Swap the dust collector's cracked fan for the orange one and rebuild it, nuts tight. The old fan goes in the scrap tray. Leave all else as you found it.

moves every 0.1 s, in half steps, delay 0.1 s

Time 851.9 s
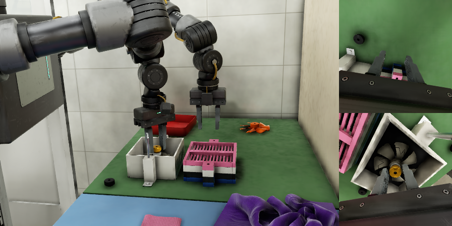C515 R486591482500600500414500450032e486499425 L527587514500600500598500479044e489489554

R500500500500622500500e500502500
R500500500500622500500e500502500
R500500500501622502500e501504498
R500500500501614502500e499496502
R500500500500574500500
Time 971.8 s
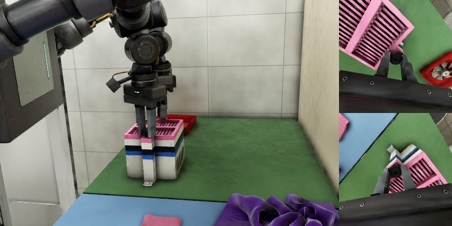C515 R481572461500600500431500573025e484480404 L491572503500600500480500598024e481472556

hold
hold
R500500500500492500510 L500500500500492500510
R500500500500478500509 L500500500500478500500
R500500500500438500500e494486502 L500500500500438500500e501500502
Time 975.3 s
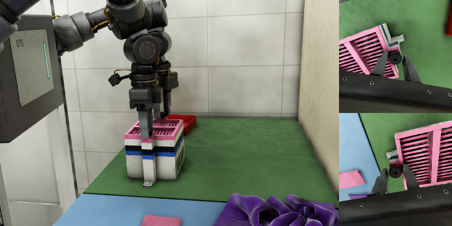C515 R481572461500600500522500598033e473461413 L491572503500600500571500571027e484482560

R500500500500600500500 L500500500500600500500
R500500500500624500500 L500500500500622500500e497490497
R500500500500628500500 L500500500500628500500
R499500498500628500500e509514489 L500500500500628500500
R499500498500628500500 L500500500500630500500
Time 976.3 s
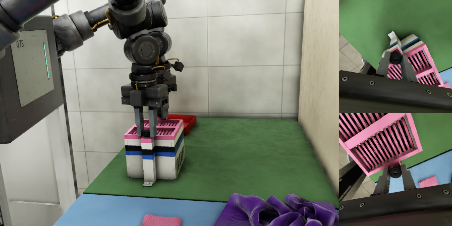C515 R481572461500600500578500438026e477468409 L490572503500600500533500406025e483478559

R499500498500630500500 L502500499500630500500
R499500498500628500500e508514492 L502500499500630500500
R499500498500628500500 L502500499499628498500
R500500500500628500500 L502500499499628498500e497490497
R498500501500630500500 L502500499500628500500
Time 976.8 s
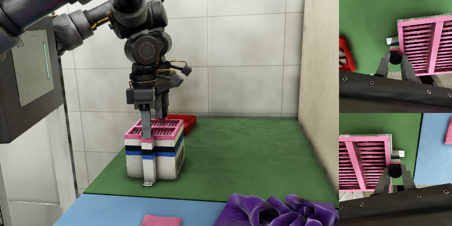C515 R482572461500600500479500402026e480472406 L490572503500600500430500429025e482476558

R498500501500628500500e507514496 L500500500500628500500
R500500500500628500500 L499500498500628500500
R500500500500628500500 L499500498500630500500e496490495
R500500500500628500500 L499500498500630500500
R500500500500630500500e507514494 L499500498498630501500
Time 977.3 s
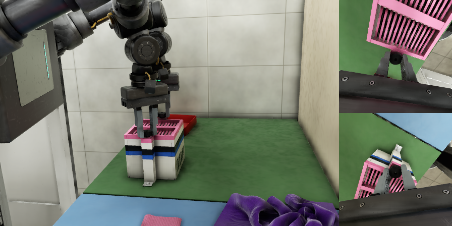C515 R481572461500600500406500465026e482476405 L490572503500600501402500520025e482474557

R500500500500630500500 L499500498498628501500
R500500500500628500500 L500500500500628500500e496488495
R500500500500620500500 L500500500500620500500
R500500500500578500500 L500500500500578500500
R500500500500534500500 L500500500500534500500
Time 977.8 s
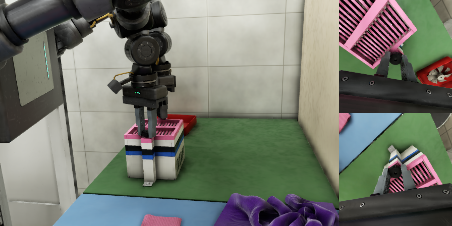C515 R481572461500600500426500567026e484480404 L490572503500600500473500596024e481472556

hold
hold
R500500500500492500510 L500500500500492500510
R500500500500478500508 L500500500500478500500
R500500500500438500500e495486504 L500500500500438500500
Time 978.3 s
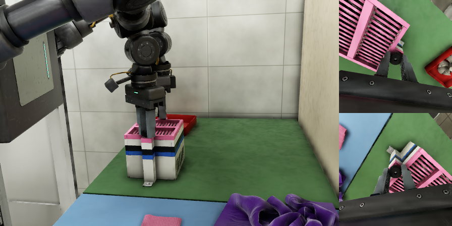C515 R481572461500600500436500577026e484481403 L490572503500600500486500599025e481472556

R500500500500400500500 L500500500500400500500
R500500500500378500500 L500500500500378500500e501506504
R500500500500372500500 L500500500500372500500
R500498500500372500500e491480507 L500500500500372500500
R500498500500372500500 L500500500500372500500
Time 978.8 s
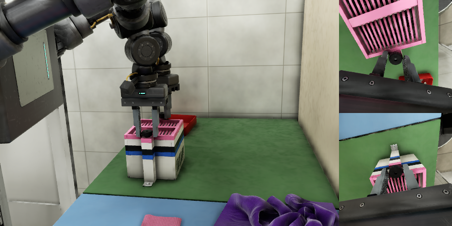C515 R481572461500600500400500506034e482478404 L491572503500600500419500558034e481474557

R500500500500372500500 L500500500500372500500e503504503
R500502500500372500500 L500500500500372500500
R500500500502372499500e489480505 L500500500500370500500
R500498500502372499500 L499500498500370500500
R500498500500370500500 L500500500500372500500e501504502
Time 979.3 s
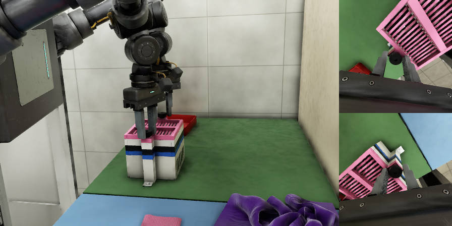C515 R481572461500600500460500408034e480472406 L491572503500600500418500443034e482476558

R500500500500370500500 L500500500500372500500
R500500500500372500500 L500500500500372500500
R499500498500372500500e490480509 L500500500500370500500
R500500500500372500500 L500500500502372499500
R498500501500372500500 L498500501502372499500e502504499
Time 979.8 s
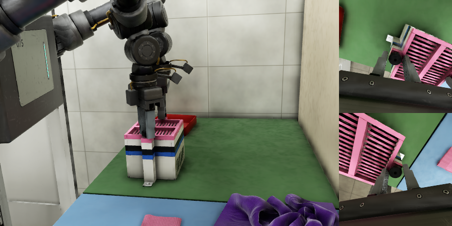C515 R481572461500600500556500417034e478469408 L491572503500600500504500400034e483478559

R500500500502372499500 L500500500500372500500
R500498500502372499500e488482508 L500500500500372500500
R500500500500372500500 L500500500500372500500
R500500500500372500500 L500500500500372500500e502504499
R500500500500372500500 L500500500500372500500
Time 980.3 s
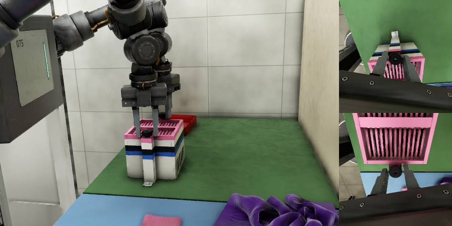C515 R481572461500600500599500514034e475465411 L491572503500600500591500459034e483480560

R500498500500370500500e487482512 L500500500500372500500
R499500498500372500500 L499500498500372500500
R500500500500380500500 L500500500500380500500e501504502
R500500500500422500500 L500500500500422500500
R500500500500466500500 L500498500500466500500
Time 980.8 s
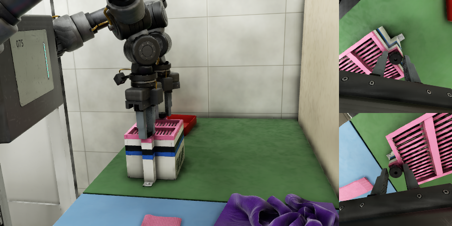C515 R481572461500600500526500597034e472461414 L491572503500600500573500568034e484481560

hold
R500500500 L500500500
hold
R500500500500506500466 L500500500500504500466
R500500500500512500500 L500500500500512500500
R500500500500540500500e502500499 L500500500500542500500
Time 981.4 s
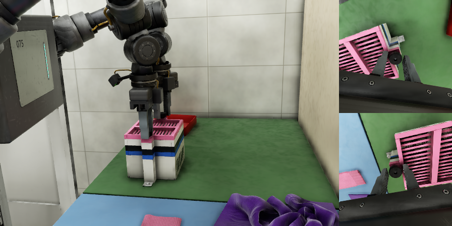C515 R481572461500600500520500598034e472461414 L491572503500600500569500573034e484482560

R500500500500582500500 L500500500500582500500
R500500500500614500500 L500500500500614500500
R500500500500626500500 L500500500500626500500e497490497
R500500500500628500500 L500500500500628500500
R500500500500630500500e509514489 L500500500500630500500
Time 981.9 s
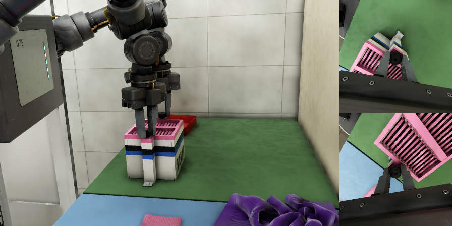C515 R481572461500600500579500562024e474463412 L490572503500600500599500510025e484481560

R500500500500630500500 L500500500500630500500
R500500500500628500500 L500500500500628500500e497490497
R500500500500628500500 L500500500500628500500
R500500500500628500500e509514493 L500500500500628500500
R500500500500628500500 L500500500500628500500
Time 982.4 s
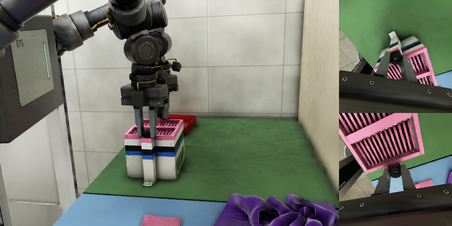C515 R481572461500600500590500456024e477467409 L490572503500600500553500415025e483479559

R500500500500628500500 L500500500500628500500e497490497
R500500500500628500500 L500500500500628500500
R500500500500628500500e508514492 L500500500500628500500
R500500500500628500500 L500500500500628500500
R500500500500628500500 L500500500500628500500e497490497
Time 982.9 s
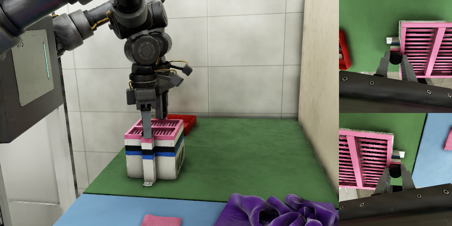C515 R481572461500600500490500401024e480472407 L490572503500600500439500421025e482477558

R500500500500630500500 L500500500500630500500
R500500500500628500500e507514494 L500500500498628501500e497488497
R500500500500628500500 L500500500498628501500
R500500500500628500500 L500500500500628500500
R500500500500630500500e507516494 L500500500500630500500
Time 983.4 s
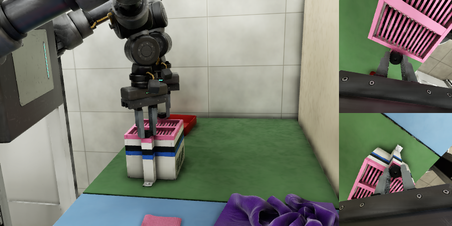C515 R481572461500600500411500455024e482475405 L490572503500600500400500509025e482474558

R500500500500628500500 L499500498500628500500
R500500500500628500500 L499500498500628500500e496488495
R500500500500628500500 L500500500500628500500
R500500500500602500500e503510497 L500500500500602500500
R500500500500554500500 L500500500498554501500
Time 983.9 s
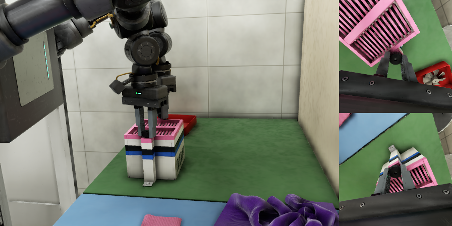C515 R481572461500600500427500568024e484480404 L491572503500600500474500597025e481472556

hold
L500500500500502500500
R500500500500500500500
hold
R500500500500498500510 L500500500500498500510
R500500500500492500500 L500500500500492500509
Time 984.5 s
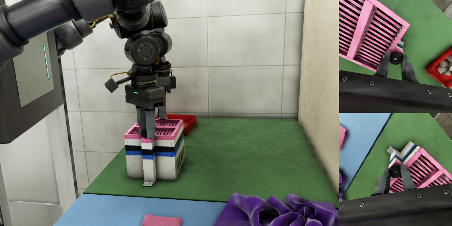C515 R481572461500600500437500578024e484480404 L491572503500600500488500599025e481472556

R500500500500478500500 L500500500500478500500
R500500500500440500500 L500500500500440500500e501500502
R500500500500402500500 L500500500500402500500
R500500500500380500500 L500500500500380500500
R500500500500374500500e493480504 L498500501500374500500e503506503
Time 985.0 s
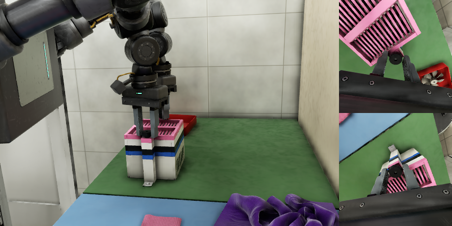C515 R481572461500600500408500539034e483479404 L491572503500600500443500582034e481473557

R500500500500372500500 L500500500500372500500
R499500498500374500500 L500500500500374500500
R498498501500374500500e491482505 L500500500500374500500
R500500500500374500500 L500500500500374500500e501504502
R500500500500374500500 L500500500500374500500
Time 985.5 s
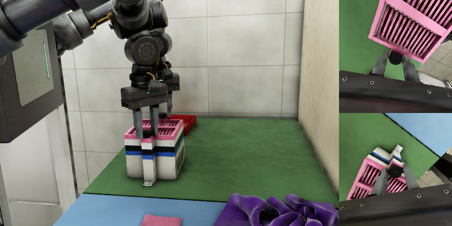C515 R481572461500600500424500436034e481475405 L491572503500600500401500486034e482475558

R500500500500374500500 L499500498500374500500
R500500500500374500500e491482507 L499500498500374500500
R500500500502374499500 L500500500500376500500
R500498500500376500500 L500500500500376500500e501504502
R500498500500374500500 L498500501500372500500
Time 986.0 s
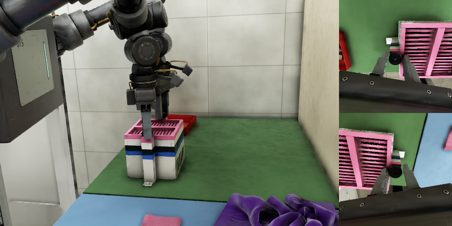C515 R481572461500600500522500403034e479471407 L491572503500600500467500406034e483477559

R500500500500372500500e488480509 L500500500500372500500
R500500500500374500500 L500500500501374502500
R500500500500374500500 L500500500501374502500e502504499
R500500500500372500500 L500500500500372500500
R499500498500372500500e488482509 L500500500502372499500
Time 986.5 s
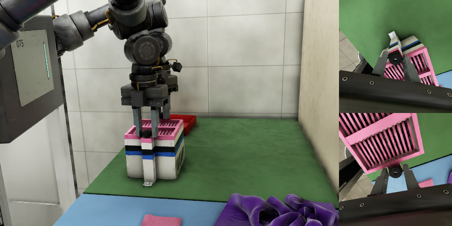C515 R482572461500600500599500487034e476466410 L491572503500600500577500436034e483479559

R498500501500374500500 L500500500500374500500
R500498500500376500500 L500500500500374500500
R500500500501376502500e488484509 L500500500500374500500e502504501
R500500500501374502500 L500500500501376502500
R500500500500374500500 L500498500501376502500
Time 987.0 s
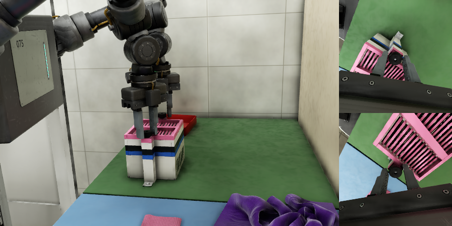C515 R481572461500600500558500582034e473462413 L491572503500600500592500539034e484481560

R500500500500372500500 L498500501500374500500e502508501
R500500500500382500500 L500500500500382500500
R500500500500422500500 L500500500500422500500
R500500500500468500500 L500500500500466500500
hold
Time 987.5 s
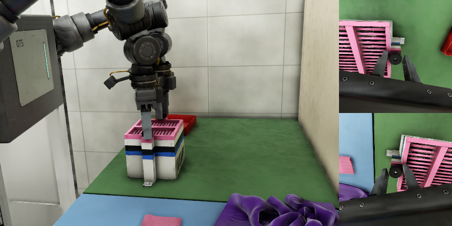C515 R481572461500600500483500598034e471460415 L491572503500600500538500593034e484483560

hold
hold
R498500501500508500466 L500500500500510500466
R498500501500522500500 L500500500500524500500
R500500500500560500500e503502495 L499500498500562500500e497492497
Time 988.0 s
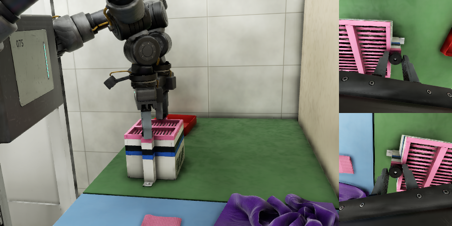C515 R481572461500600500486500599026e471460415 L491572503500600500541500591025e484483561

R500500500500596500500 L500500500500600500500
R500500500500616500500 L500500500500622500500
R500500500500622500500e513512486 L500500500500628500500e498490499
R500500500500624500500 L500500500500628500500
R500500500500624500500 L500500500500628500500
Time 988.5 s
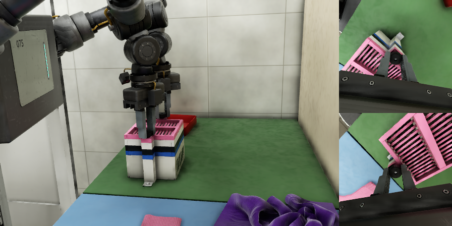C515 R481572461500600500574500567025e474463412 L490572503500600500599500513024e484481560

R500500500500624500500e509514487 L500500500500628500500e498492499
R500500500500622500500 L500500500500628500500
R500500500500622500500 L500500500500628500500
R499500498500622500500e509514489 L500500500500628500500e498490499
R499500498500622500500 L500500500500628500500
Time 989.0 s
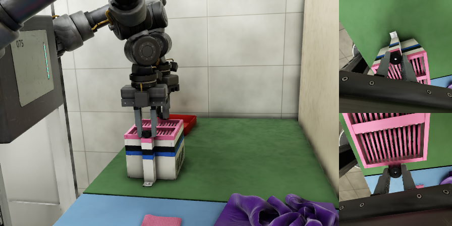C515 R481572461500600500597500477025e476466410 L490572503500600500564500424024e483480559

R499500498500624500500 L500500500500628500500
R499500498500622500500 L500500500500628500500e498492499
R500500500500622500500 L500500500498628501500
R498500501500622500500e507510496 L500500500498628501500e495488497
R498500501500624500500 L500500500500628500500
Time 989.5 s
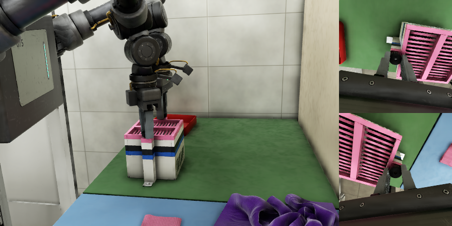C515 R481573461500600500517500401025e479471407 L490572503500600500450500413024e483477558

R498500501500624500500 L500500500500628500500
R500498500500624500500 L500500500500632500500
R500500500501624502500e507514494 L500500500500634500500e495490497
R500498500501624502500 L500500500500634500500
R499500498500626500500 L500500500500634500500
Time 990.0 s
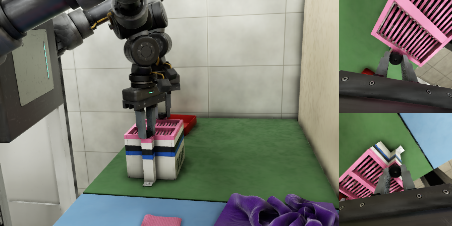C515 R481573461500600500430500428024e481474406 L490573503500600500400500493027e482475558

R499500498500620500500 L500500500498624501500e496494495
R499500498500582500500 L500500500500582500500
L499500498500536500500
R500500500500510500500
hold
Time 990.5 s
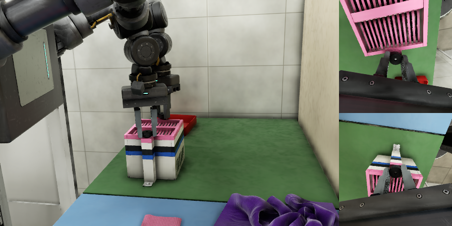C515 R481573461500600500401500486026e482477405 L491573503500600500419500559026e481474557

hold
R500500500500502500524 L499500498500502500525
hold
hold
hold
hold
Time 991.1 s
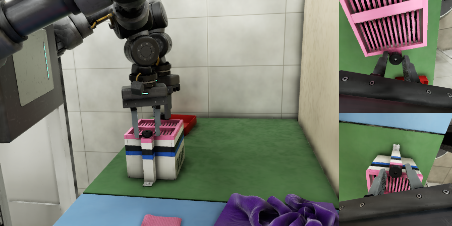C515 R481573461500600500401500487050e482477405 L490573503500600500419500559047e482474557

hold
R498490501500500500540 L499490502500500500540
R498472499500500500540 L499472502500500500540
R494452493500500500540 L495452505500500500540
R488434487500500500532e475448478 L489432513500500500531
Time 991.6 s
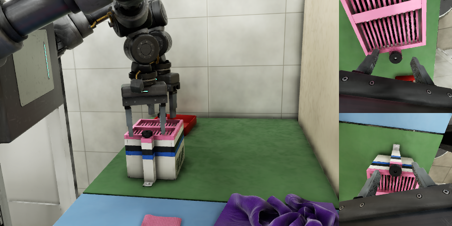C515 R481570461500600500401500488078e482476404 L490570503500600500420500559079e481472557

R482424480 L483424521
R476422473 L478422527
R474434472 L477434529
R479448475 L480450526
R485470483 L486470518
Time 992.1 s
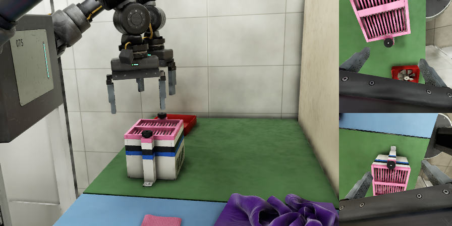C515 R477553456501600500401501488110e475463396 L486553509500600500420500559110e471461565

R494488493 Le486488508
R499498498
L500500500
hold
hold
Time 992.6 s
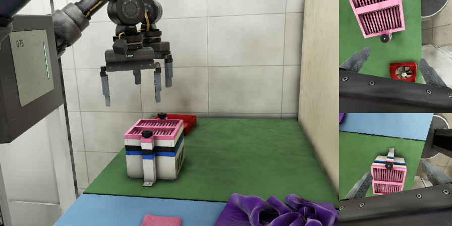C515 R475549453500600500401500488110e472460394 L485549511500600500420500559110e467458568

hold
R500500500
hold
hold
hold
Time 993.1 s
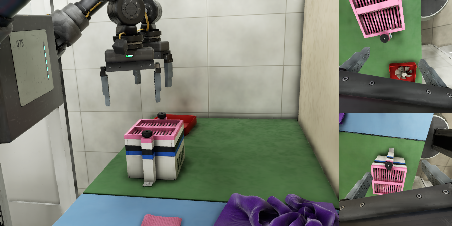C515 R475549453500600500401500488110e472460394 L484549511500600500420500559110e467458568

hold
hold
hold
hold
hold
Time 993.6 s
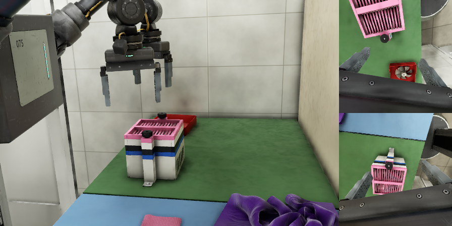C515 R475549453500600500401500488110e472460394 L484549511500600500420500559110e467458568

done
